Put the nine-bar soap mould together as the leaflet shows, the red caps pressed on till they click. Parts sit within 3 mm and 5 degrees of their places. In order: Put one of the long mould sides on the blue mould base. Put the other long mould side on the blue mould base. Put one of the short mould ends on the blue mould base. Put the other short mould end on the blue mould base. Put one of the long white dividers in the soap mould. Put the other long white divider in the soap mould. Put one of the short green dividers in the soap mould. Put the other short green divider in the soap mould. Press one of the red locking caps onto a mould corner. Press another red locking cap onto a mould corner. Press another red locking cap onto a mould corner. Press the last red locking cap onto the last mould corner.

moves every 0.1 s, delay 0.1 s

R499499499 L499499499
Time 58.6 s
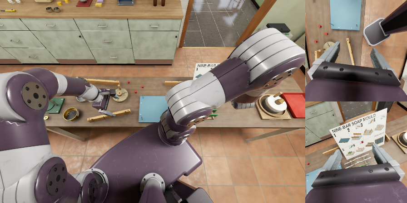C562 R600638351525560576596495472094e553543296 L449657324534594508488513402094e437548277

L498500500
L493503501502503503500
L484507504505509507500
L474510507507515511500
L463513511509521515500
L454515516512527519500
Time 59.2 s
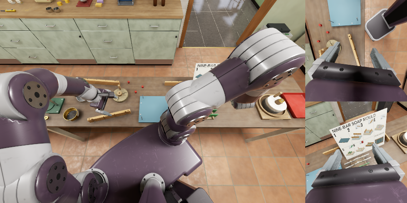C562 R600638351525560576596495472094e553543296 L443660326527596510475517405094e436550278

Re501500500 L447515521513533524500e492514505
Re502500500 L441513526514539528500e491516505
L439510531515545531500
L440506535514551534500
L445502539513555538500
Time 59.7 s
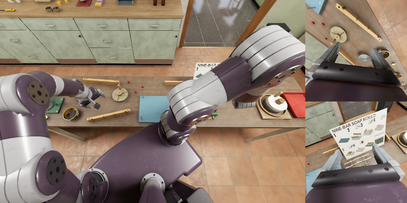C562 R600637351525560576596495472094e553542296 L414666339495596527415510448094e430556282

L453499540513559540500
L465496538512562541500
L477494536512566544500
L493494529513566544500
L509495523514568545500
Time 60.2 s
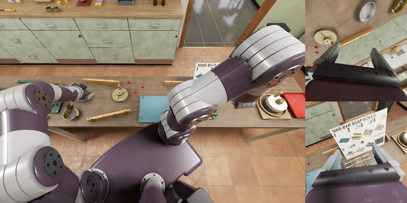C562 R600637351525560576596495473094e553542296 L394667360484576564431446547094e421569284

L524492517516568545500
L535489510518568546500
L542488501520568545500
L542491490521567542500
L538497478521564538500
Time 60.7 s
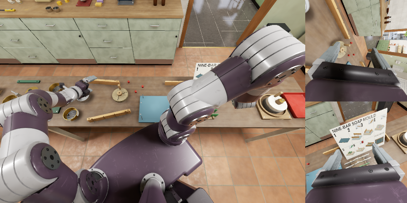C562 R600637351525560576596495473094e554542296 L405664369522557580551424540094e415579283

L530504468520558532500
L522508462518555528500
L514510460515550523500
L507510461512544518500
L502509463509537514500
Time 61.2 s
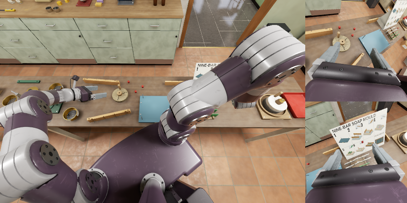C562 R600637351525560576596495472094e554542296 L422665352565561547569480430094e412583283

L499507468506530511500
L498505475504523508500
L497503482502516505500
L498502490501509502500
L499500496
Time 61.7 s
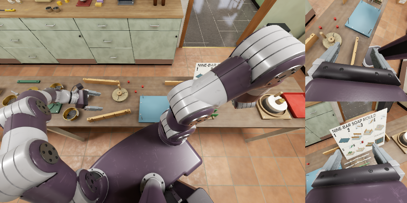C562 R600637351525560576596495472094e553542296 L422669338570569520528500404094e411583283

hold
hold
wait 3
L500499498
hold
hold
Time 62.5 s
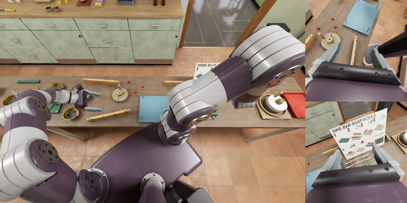C562 R600637351525560576596495472094e554542296 L422669337570569518525500403094e411583283

hold
R500501499 L500502499
R500507499e500508500 L500507499e500507500
R500514499e499515500 L500514499e501515500
R499519499e500520500 L499520499e500520500
R499524499e504523501 L499524499e499523501
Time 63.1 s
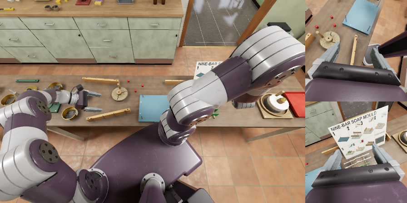C562 R600637351525560576596495472094e554541296 L422669337570569518525500403094e410583283

R500524499e503524501 L500524499e500523501
R500522499e501523500 L500522499e501522500
R500521498e499522500 L500521499e501522500
R500521498e499522500 L500521498e500522500
R500521499e500522500 L500522499e500522500
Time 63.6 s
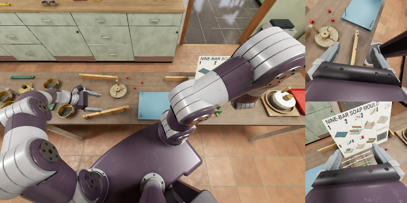C562 R600638351525560576596495473094e555542296 L422670337570569518525500403094e410583284

R499520499e499521500 L499521499e500521500
R499520499e500521500 L499521499e500521500
R500519499e499520500 L500519499e501520499
R500519499e499521500 L500519499e501521499
R500516499e497519499 L500516499e501519499
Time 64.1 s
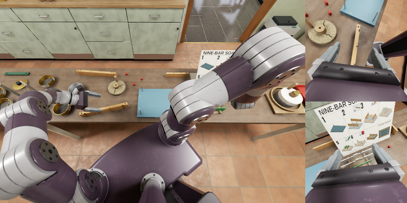C562 R600638351525560576596495472094e555542296 L422670337570569518525500403094e410583284

R500512499e496515499 L500512499e501514499
L499505499e501507500
hold
hold
hold
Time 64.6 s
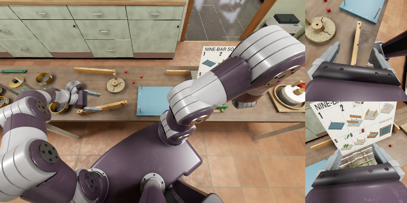C562 R601637351525560576596495472094e553542296 L422669337570569518525500403094e411583283

L500500499
L501501499500500500460
L505506500500501500460
L511513501499501500460
L513518501499500500484
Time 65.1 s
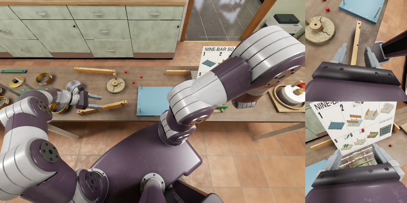C562 R601637351525560576596495472094e554542296 L424671337570569517524500403040e411584284

L512520501
L508517500500500500500
L504514499
L501512499
L500512499
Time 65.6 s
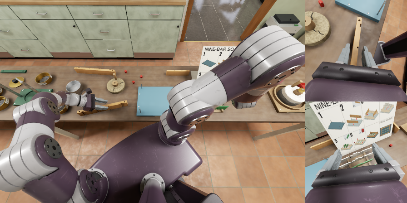C562 R600637351525560576596495472094e553542296 L428680337570569516524498403038e412590287

L499512499
L499512499
L499512499
L499510500
L499506500
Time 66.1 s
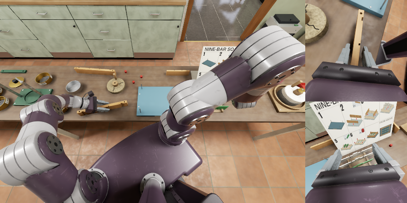C562 R601637351525560576596495472094e554542296 L428687337570569516524498403038e411595288

L500503499
hold
hold
hold
L500499499500500500462
hold
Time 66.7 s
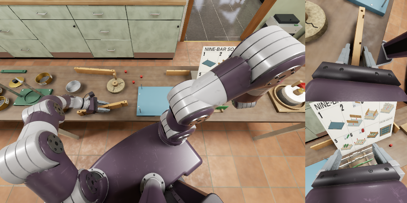C562 R601637351525560576596495472094e553542296 L428688337570570516524498403038e411597288

hold
hold
L500496499
L500489499
L500481499
L499473499
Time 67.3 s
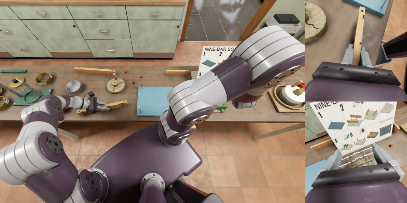C562 R601637351525560576596495472094e554542296 L429687337570570516524498403022e412595288

L500472498
L500477499
L500485499
L500493499
hold
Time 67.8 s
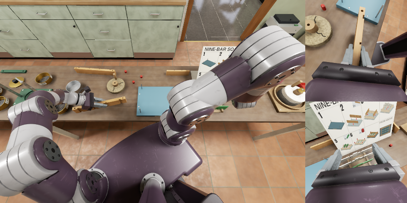C562 R600637351525560576596495472094e553542296 L428675337570570516524498403022e413586286

hold
L493496506500495500500
L485492514500490500500
L477488524501483500500
L471486531501478501500
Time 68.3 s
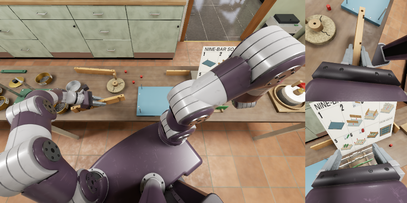C562 R600637351525560576596495472094e553542296 L425673340569570521531498405022e412586285

L466484536501475501500
L464483537501474500500
L463482537501473500500
L462482537501472501500
L463482536501473501500
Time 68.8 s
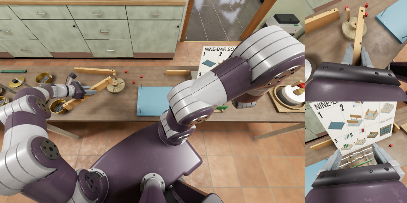C562 R601637351525560576596495473094e554542296 L408666360552570549570498429022e409584285

L463482536501473501500
L464482534501474501500
L467484531501476500500
L474487523501481500500
L483490515501487501500
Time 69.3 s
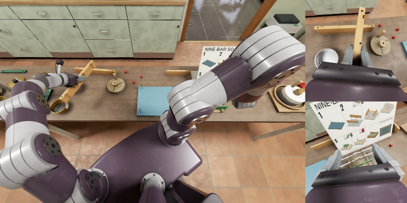C562 R601637351525560576596495472094e554542296 L389658379523570567595499469022e408583289

L492494507
R500499498 L497497501501498501500
hold
hold
hold
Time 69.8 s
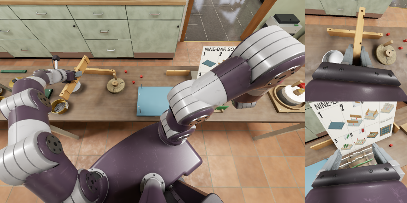C562 R601637351525560576596495472094e554542295 L384656383514569571598500480022e408583290

B500501498
B500503493
B499506486
B498509478
B498513471
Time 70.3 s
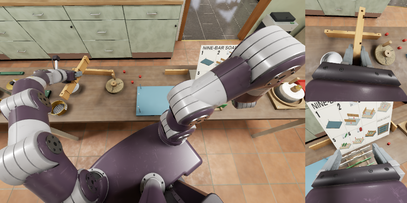C562 R600637351525560576596495472094e553542295 L384656383514570570598500480022e408583290

B498516464
B498519456
B498522450
B498525444
B497527439
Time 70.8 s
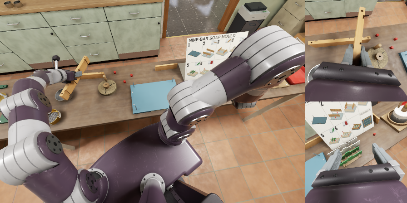C562 R600637351525560576596495473094e553542297 L383656383514570570598500480022e408583289

B497529433
B497530430
B497532426
B497535421
B497536419
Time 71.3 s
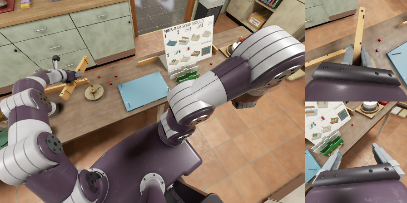C562 R600637351525560576596495473094e553542299 L383656383514570570598501480022e408583288

B497535419
B497536418
B498537417
B498536417
B497536416
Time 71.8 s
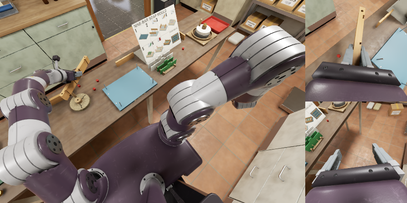C562 R600637351525560576596495473094e553542296 L384656383514570571598501480022e408583290

B497535419
B497534423
B497533425
B497531429
B497529433
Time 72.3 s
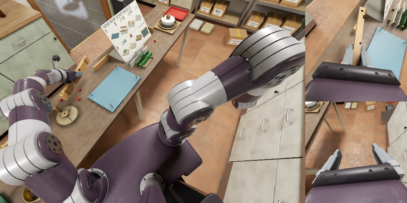C562 R600637351525560576596495473094e554542299 L384656383514570571598500480022e409583289

B498527438
B498525444
B498522449
B498519456
B498516463
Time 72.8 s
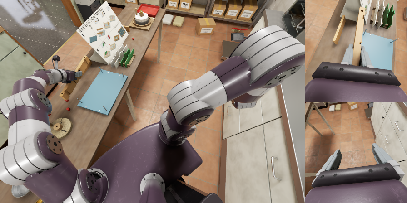C562 R601637351525560576596495473094e554542297 L384656383514569571598500480022e409583290

B498513469
B498510477
B499507485
B500503492
hold
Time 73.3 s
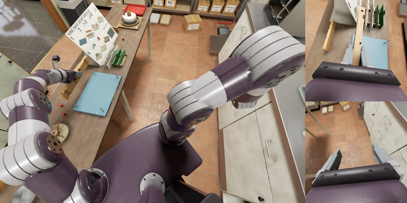C562 R601637351525560576596495473094e554542296 L384656383514569571598500480022e409583290

hold
hold
hold
L500500498
L500508498
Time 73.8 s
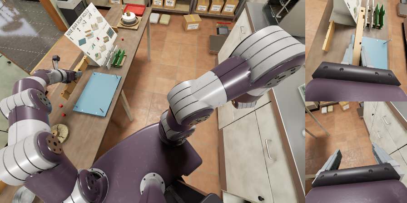C562 R600637351525560576596495472094e554542296 L384656383514569571598500480022e408583290

L500517498
L500520499
L500517499
L500509498
hold
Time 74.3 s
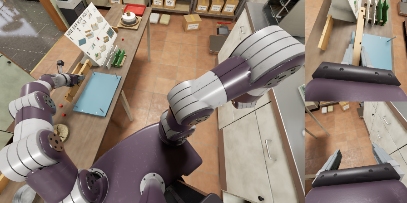C562 R601637351525560576596495472094e554542295 L384665383514570570598500480022e408589291

hold
hold
L500499499
hold
hold
hold
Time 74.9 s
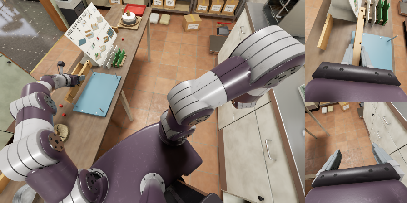C562 R601637351525560576596495472094e554542296 L384665383514569571598500480022e408590291

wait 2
L500500498
L499501497500500499500
L499502496499499499500
L499502496
L499501496
L499501496500500499500
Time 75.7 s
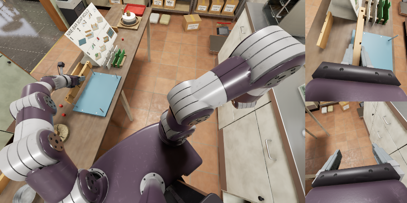C562 R601637351525560576596495472094e554542296 L384666382514570570598499481022e408590291

L499502497
L499504498
L500504499
L500504499
L500504498
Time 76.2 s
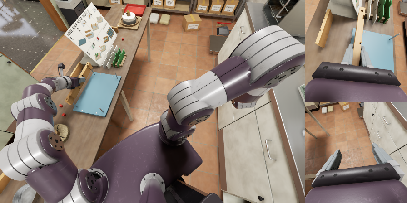C562 R601637351525560576596495472094e554542296 L383669381515570570598498481022e407592291

L500504498
L500504498
L500504499500500500500
L500504499
L500503499
